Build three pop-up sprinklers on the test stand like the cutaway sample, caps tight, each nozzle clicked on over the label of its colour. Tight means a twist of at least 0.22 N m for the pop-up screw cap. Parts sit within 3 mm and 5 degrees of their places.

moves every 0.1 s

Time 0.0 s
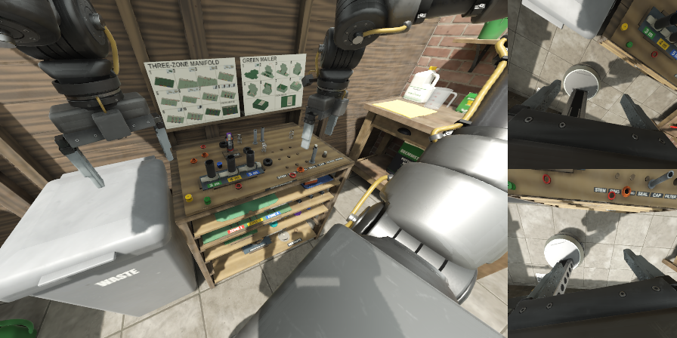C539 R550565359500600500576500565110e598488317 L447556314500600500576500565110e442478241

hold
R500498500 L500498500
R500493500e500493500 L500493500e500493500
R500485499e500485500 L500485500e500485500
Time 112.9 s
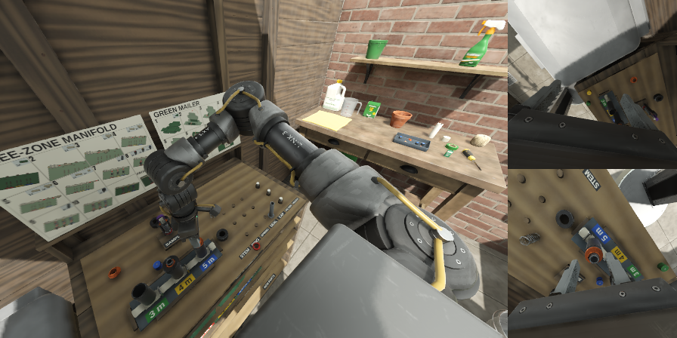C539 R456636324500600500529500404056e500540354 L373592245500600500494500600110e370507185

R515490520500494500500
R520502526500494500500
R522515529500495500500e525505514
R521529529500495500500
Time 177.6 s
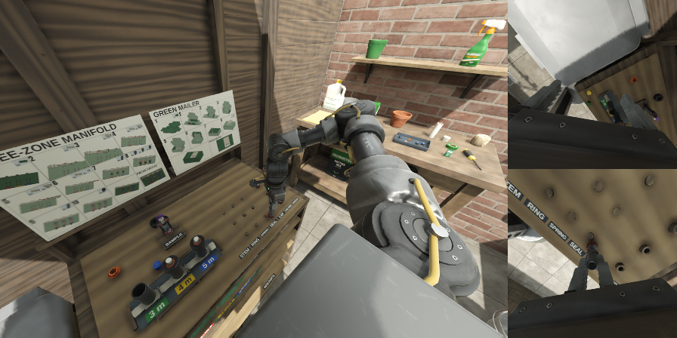C539 R524653368500600500472500596018e577554365 L372592245500600500494500600110e370507185

R500497500500500500494
R500494500
R500490500
R500489500
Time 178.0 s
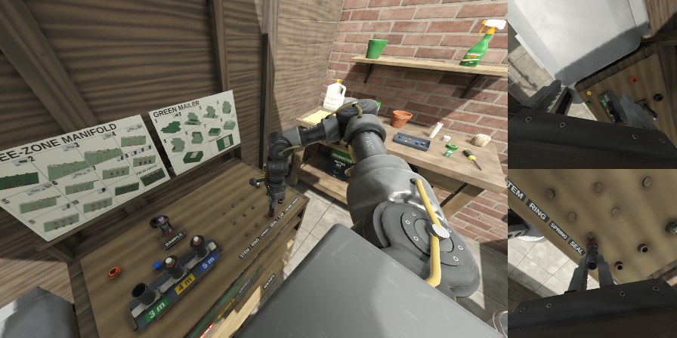C539 R524650368500600500472500596018e578553365 L372592245500600500494500600110e370507185

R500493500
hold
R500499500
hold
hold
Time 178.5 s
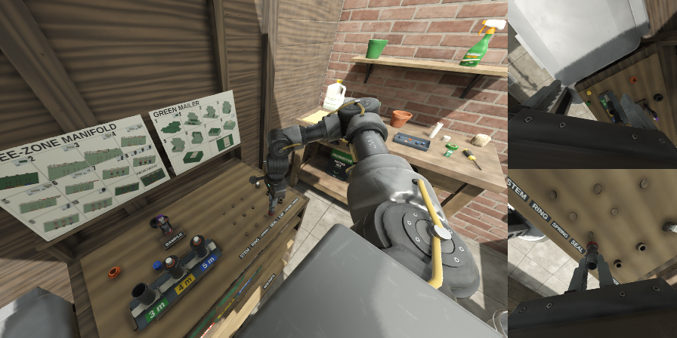C539 R524648368500600500472500596018e578552365 L372592245500600500494500600110e370507185

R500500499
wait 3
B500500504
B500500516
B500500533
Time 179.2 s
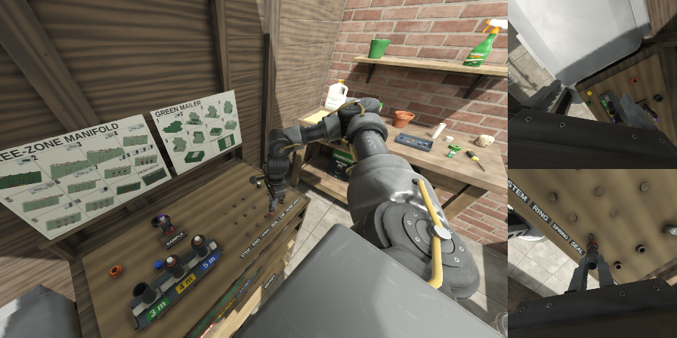C539 R524649368500600500472500596018e578552364 L372592245500600500494500600110e370507185

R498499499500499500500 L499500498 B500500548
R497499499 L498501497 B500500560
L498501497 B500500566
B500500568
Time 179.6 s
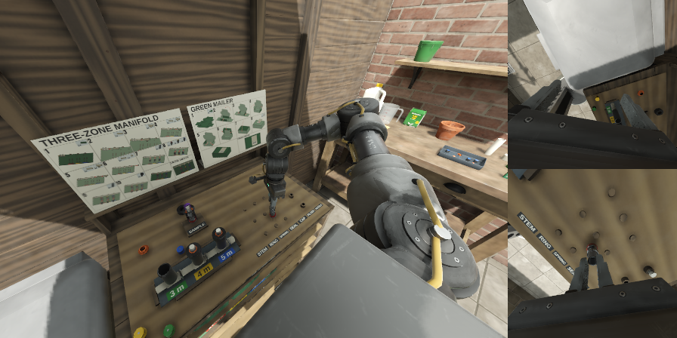C539 R524648368500600500471500596012e578552365 L372592245500600500494500600110e370507185

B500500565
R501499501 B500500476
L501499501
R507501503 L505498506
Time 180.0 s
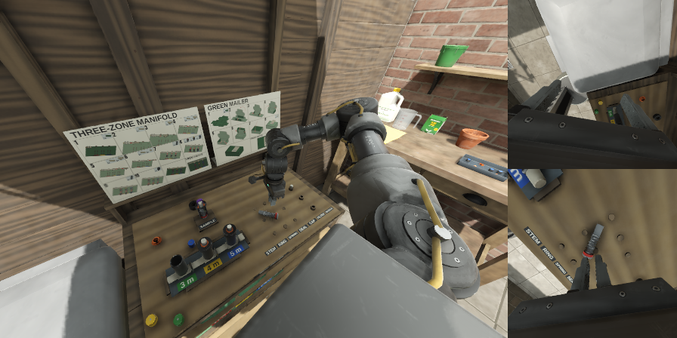C539 R525647369501600501471500596012e581552367 L373593246501600501494499600110e373507187

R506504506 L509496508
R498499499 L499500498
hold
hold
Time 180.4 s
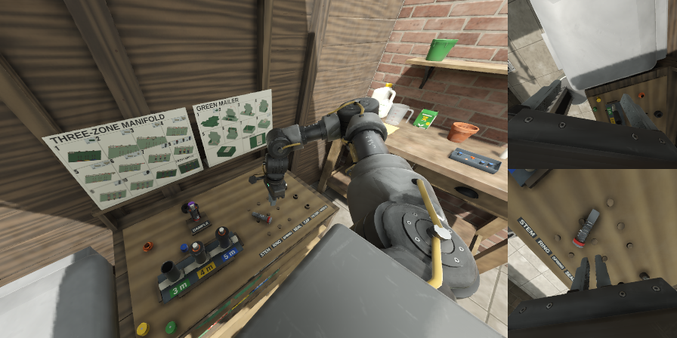C539 R523648368500600500471500596012e577552365 L372592245500600500494500600110e370507185

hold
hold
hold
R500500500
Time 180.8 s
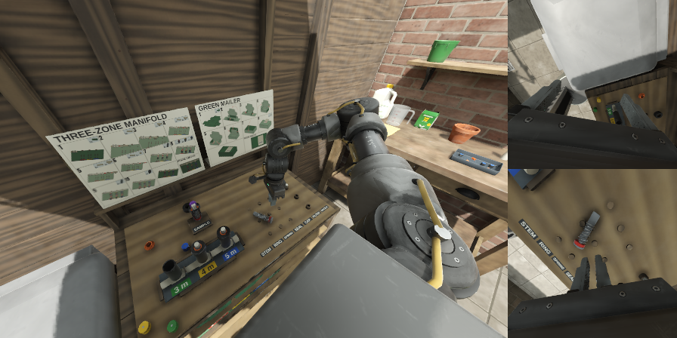C540 R523648368500600500471500596012e577552364 L372591245500600500494500600110e369507184

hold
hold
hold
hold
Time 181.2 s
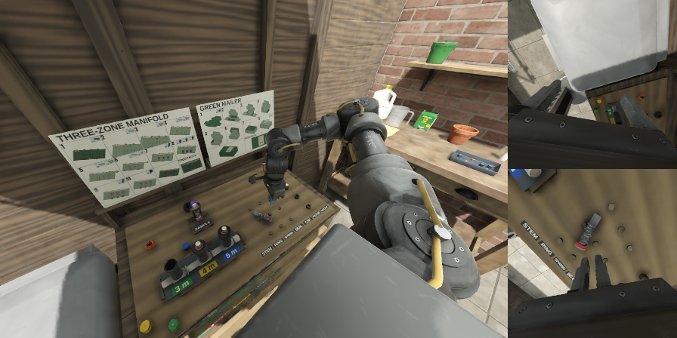C539 R524648368500600500471500596012e578552366 L372592245500600500494500600110e371507185

R502501501499495501527
R499500500499489503500
R496499499498480505500
R494500498497471506500
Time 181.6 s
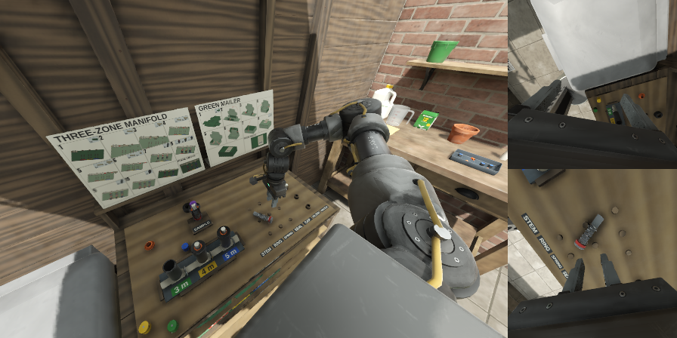C539 R523648368496600498456500590038e580553364 L372592245500600500494500600110e370507185

R492503499495466507500 L500500499
R490505499493464507500
R489506499492463506500e487499505
R488506499492463505500e479498507
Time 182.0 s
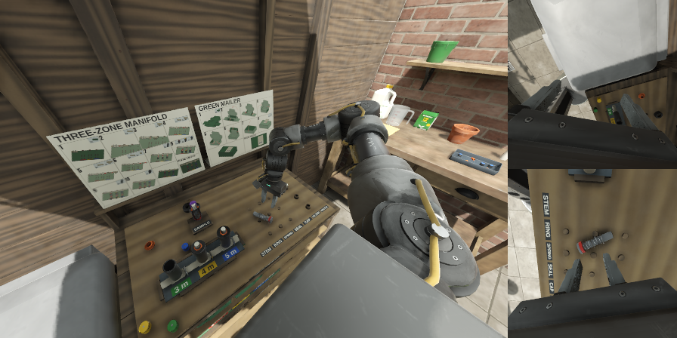C539 R519650368491598485417501556039e578554365 L372592245500600500494500600110e369507184

R486506498492463504500e470499508
R487507498492463503500e464501508
R487506499491463502500e456500508
R489507499491463500500e452505507
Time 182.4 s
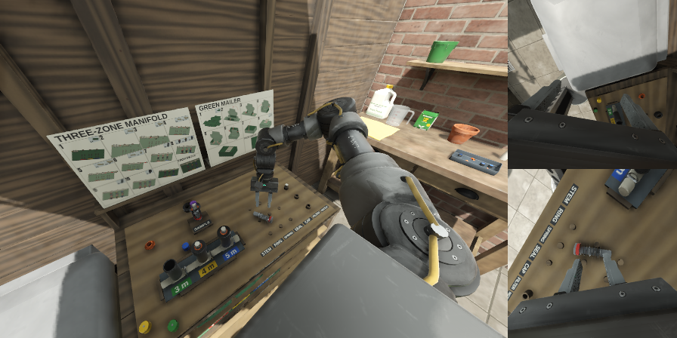C539 R513652367499595469400500504039e563553369 L372592245500600500494500600110e370507185

R489507500491463499500e446507504
R490507500491463498500
R492506500491463496500
R494507501492462495500
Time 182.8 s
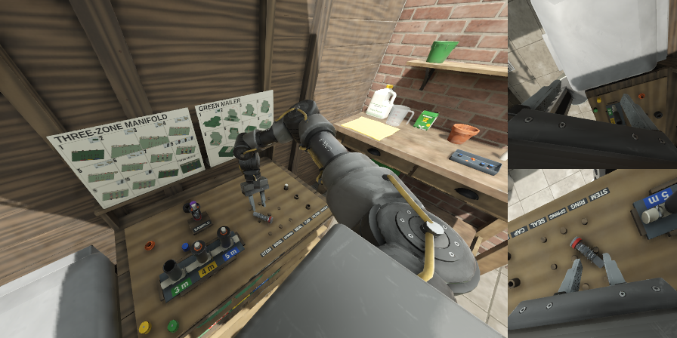C539 R509656367521590461412500452039e538556369 L372592245500600500494500600110e370507185

R496506502493463494500
R498506502494465494500
R500505502496473495500
R502503502498481496500
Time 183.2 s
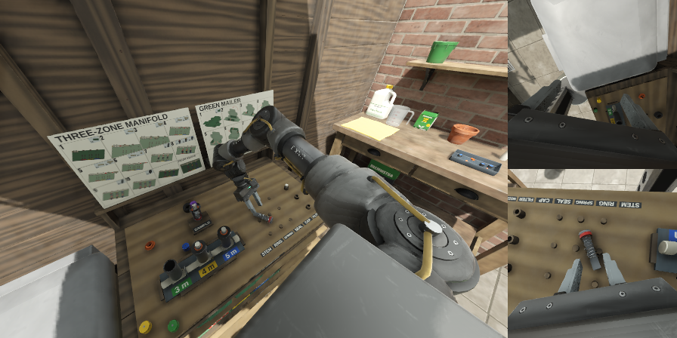C539 R508658368545584470445500416039e516558363 L372592245500600500494500600110e370507185

R502501501499490498500
hold
hold
R500500500500500500500
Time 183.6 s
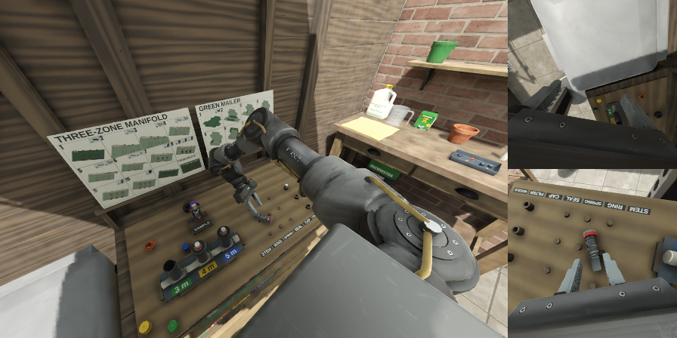C539 R508659368549583473453500412039e512559362 L372592245500600500494500600110e370507185

R500500500
hold
hold
hold
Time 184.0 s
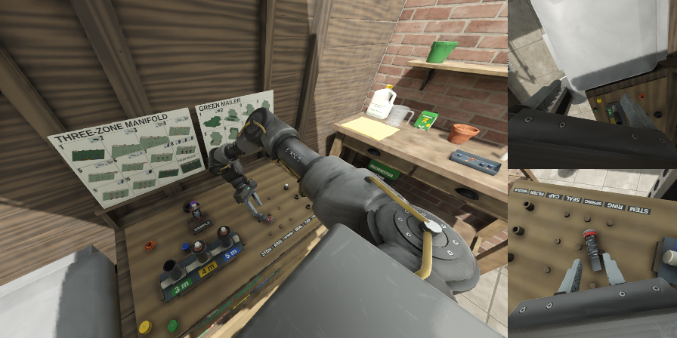C539 R508659368550583473453500412039e512559362 L372592245500600500494500600110e370507185

R500511499
R500522498501500500500
R500525498
R500522499
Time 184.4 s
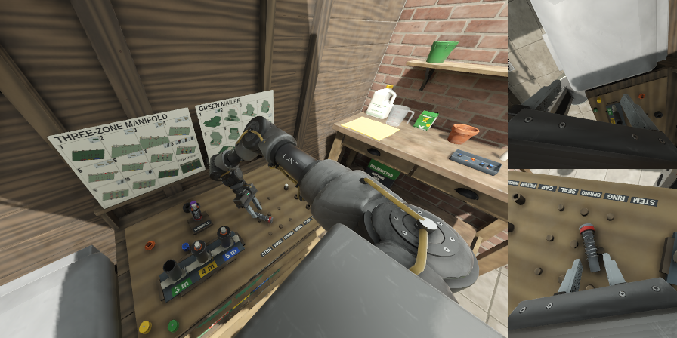C539 R508667368550583474453500412039e511564361 L372592245500600500494500600110e370507185

R500514500
R500507500500500500473
hold
hold
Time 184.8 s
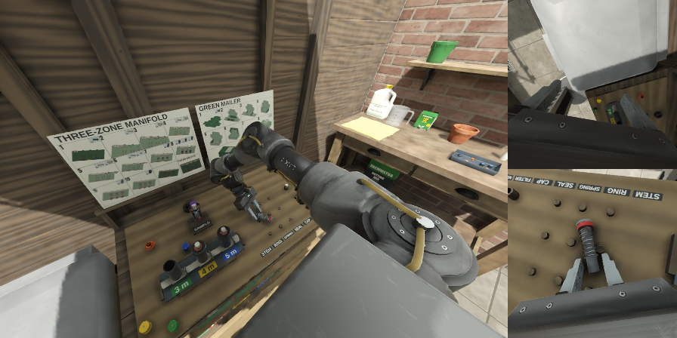C539 R508670368550583474453500412028e510568360 L372592245500600500494500600110e370507185

hold
hold
hold
R500499500
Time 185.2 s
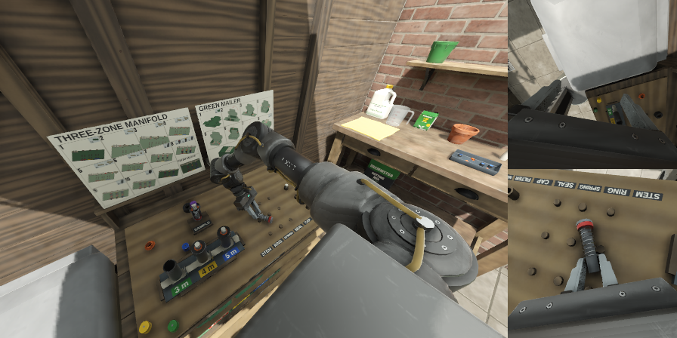C539 R508670368550583474453500412025e510568360 L372592245500600500494500600110e370507185

R500494500
R500488500501500502500
R499481501505498511500
R497476502510495521500e566461524
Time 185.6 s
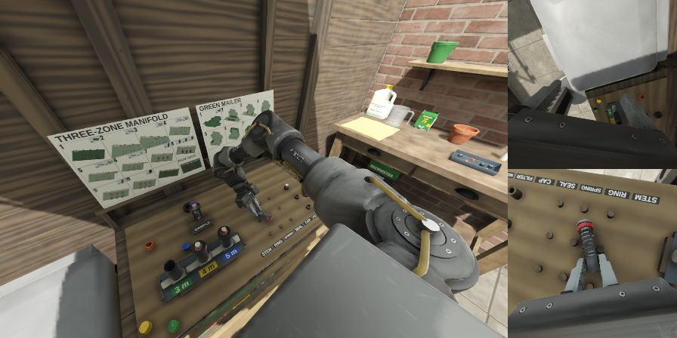C539 R508664368541589480455501411025e517561364 L372592245500600500494500600110e371507184

R495474501513493529500e587469521
R493475500513493533500e595484513
R492479500512493534500e596499504
R491483500512492534500e590509494
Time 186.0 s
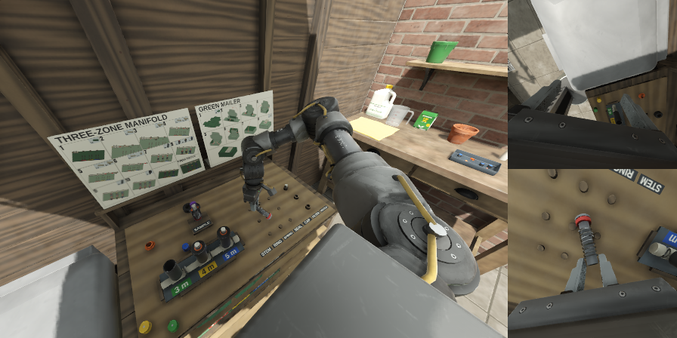C539 R504655369497600501465500406025e554554369 L372593245500600500494500600110e369508185

R492487498512492534500
R492489496510492534500
R492490496509492535500
R494494497508493535500
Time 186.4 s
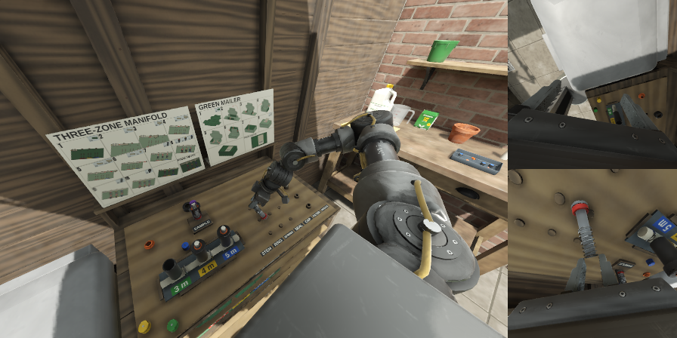C539 R501648367449585513476500403025e589559361 L372591245500600500494500600110e370506184

R494495498507493535500e552519470
R495496499506493533500e531514479
R496497499505494527500
R498499499504496519500
